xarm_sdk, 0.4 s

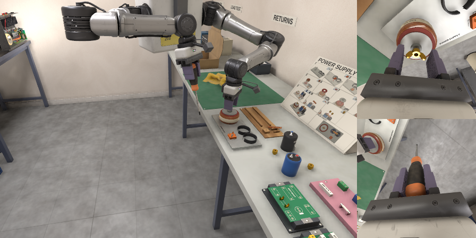R 453 -171 1136, 23 10 -97, 33 -94 -1, 29. L 450 55 946, 0 0 -100, 41 -91 0, 47. Base. Camera 1098 -644 1429, -72 46 -52, 54 84 0
right.set_servo_cartesian([452.9, -171.0, 1135.8, -179.2, -14.4, 19.1])
right.set_gripper_position(263)
left.set_servo_cartesian([450.3, 55.1, 945.5, 179.9, 0.1, 23.9])
left.set_gripper_position(429)
base.move(0.0, 0.0, 0.0)

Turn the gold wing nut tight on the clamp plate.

right.set_servo_cartesian([452.9, -171.1, 1136.1, -179.1, -14.5, 19.1])
right.set_gripper_position(0)
left.set_servo_cartesian([450.1, 55.0, 945.7, 179.9, 0.1, 22.6])
left.set_gripper_position(299)
base.move(0.0, 0.1, 0.0)
